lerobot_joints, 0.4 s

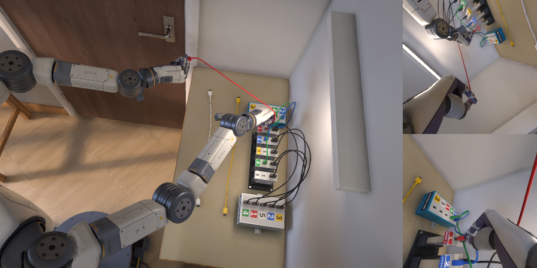R joints 55 26 -25 40 0 -41 3, 792 -497 952, 18 -55 -81, 98 1 21, 0, tips 13 42 125, 18 50 125, 6 45 64, -10 43 56, -22 41 51. L joints 86 0 -102 62 -5 -30 11, 774 -144 1131, 99 10 -10, -9 99 8, 0, tips 5 -48 120, 23 -48 123, 7 -45 62, -10 -43 56, -22 -42 51. Torso joints 771. Base. Camera 205 -489 2000, 37 17 -91, 49 -87 4
{"right_j1.pos": 55.0, "right_j2.pos": 25.6, "right_j3.pos": -25.3, "right_j4.pos": 40.0, "right_j5.pos": -0.2, "right_j6.pos": -40.5, "right_j7.pos": 3.2, "right_grip.pos": 0, "right_thumb_x.pos": 12.7, "right_thumb_y.pos": 42.0, "right_thumb_z.pos": 124.9, "right_index_x.pos": 17.8, "right_index_y.pos": 50.4, "right_index_z.pos": 125.4, "right_middle_x.pos": 6.3, "right_middle_y.pos": 44.9, "right_middle_z.pos": 63.5, "right_ring_x.pos": -10.0, "right_ring_y.pos": 43.1, "right_ring_z.pos": 56.2, "right_little_x.pos": -21.7, "right_little_y.pos": 41.5, "right_little_z.pos": 51.3, "left_j1.pos": 85.6, "left_j2.pos": 0.2, "left_j3.pos": -101.5, "left_j4.pos": 61.8, "left_j5.pos": -5.0, "left_j6.pos": -30.2, "left_j7.pos": 11.4, "left_grip.pos": 0, "left_thumb_x.pos": 4.7, "left_thumb_y.pos": -48.3, "left_thumb_z.pos": 119.8, "left_index_x.pos": 23.3, "left_index_y.pos": -47.5, "left_index_z.pos": 123.3, "left_middle_x.pos": 6.6, "left_middle_y.pos": -45.2, "left_middle_z.pos": 62.2, "left_ring_x.pos": -9.9, "left_ring_y.pos": -42.7, "left_ring_z.pos": 55.7, "left_little_x.pos": -21.7, "left_little_y.pos": -41.8, "left_little_z.pos": 50.7, "t1.pos": 771.1, "forward.pos": 0.0, "left.pos": 0.0, "turn_left.pos": 0.0}

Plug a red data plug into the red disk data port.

{"right_j1.pos": 55.3, "right_j2.pos": 25.3, "right_j3.pos": -25.3, "right_j4.pos": 38.5, "right_j5.pos": -0.2, "right_j6.pos": -39.4, "right_j7.pos": 3.2, "right_grip.pos": 0, "right_thumb_x.pos": 15.5, "right_thumb_y.pos": 54.1, "right_thumb_z.pos": 120.8, "right_index_x.pos": 18.8, "right_index_y.pos": 39.4, "right_index_z.pos": 121.4, "right_middle_x.pos": 6.3, "right_middle_y.pos": 44.9, "right_middle_z.pos": 63.0, "right_ring_x.pos": -10.3, "right_ring_y.pos": 42.5, "right_ring_z.pos": 56.6, "right_little_x.pos": -21.3, "right_little_y.pos": 41.3, "right_little_z.pos": 51.6, "left_j1.pos": 85.6, "left_j2.pos": 0.1, "left_j3.pos": -101.5, "left_j4.pos": 61.5, "left_j5.pos": -5.0, "left_j6.pos": -30.0, "left_j7.pos": 11.4, "left_grip.pos": 0, "left_thumb_x.pos": 17.1, "left_thumb_y.pos": -56.9, "left_thumb_z.pos": 116.2, "left_index_x.pos": 19.3, "left_index_y.pos": -35.6, "left_index_z.pos": 117.0, "left_middle_x.pos": 6.6, "left_middle_y.pos": -45.2, "left_middle_z.pos": 62.1, "left_ring_x.pos": -10.2, "left_ring_y.pos": -42.6, "left_ring_z.pos": 55.8, "left_little_x.pos": -21.3, "left_little_y.pos": -41.8, "left_little_z.pos": 50.7, "t1.pos": 771.0, "forward.pos": 0.0, "left.pos": 0.0, "turn_left.pos": 0.0}
